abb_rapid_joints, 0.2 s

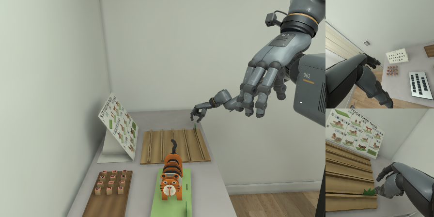R joints -44 66 7 100 4 -17 84, 401 -626 88, 30 -4 -95, 79 -55 27, 0, tips 17 39 124, 26 72 125, 6 36 72, -13 35 64. L joints 99 95 -65 95 -95 92 -135, 539 334 532, 0 0 -100, -91 -42 0, 96, tips 17 13 122, 29 -106 123, 6 -107 125, -18 -107 121. Torso joints 766. Base. Camera 814 788 701, -13 -93 -34, -99 16 -4
T_ROB_R: MoveAbsJ [-43.5,65.6,7.5,99.5,3.5,-17.2,84.2], vmax, fine, tool0;
T_ROB_R: g_MoveTo 0.0;
T_ROB_R: Set_thumb [16.7,38.5,123.8];
T_ROB_R: Set_index [25.8,72.2,124.6];
T_ROB_R: Set_middle [5.6,36.0,72.5];
T_ROB_R: Set_ring [-12.7,34.7,64.0];
T_ROB_L: MoveAbsJ [99.3,95.4,-65.4,94.5,-94.9,91.8,-134.8], vmax, fine, tool0;
T_ROB_L: g_MoveTo 96.0;
T_ROB_L: Set_thumb [16.9,12.7,122.0];
T_ROB_L: Set_index [29.1,-106.0,123.5];
T_ROB_L: Set_middle [5.6,-106.9,124.6];
T_ROB_L: Set_ring [-18.0,-107.0,121.0];
Set_torso [766.4];
Set_base [0.0,0.0,0.0];

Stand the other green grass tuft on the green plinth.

T_ROB_R: MoveAbsJ [-39.7,62.5,4.7,96.0,1.7,-15.9,82.7], vmax, fine, tool0;
T_ROB_R: Set_thumb [16.7,38.3,123.7];
T_ROB_R: Set_middle [5.6,35.9,72.5];
T_ROB_R: Set_ring [-12.4,34.7,63.9];
T_ROB_L: MoveAbsJ [99.3,95.3,-65.4,94.5,-94.9,91.8,-134.8], vmax, fine, tool0;
Set_base [0.1,0.0,0.0];
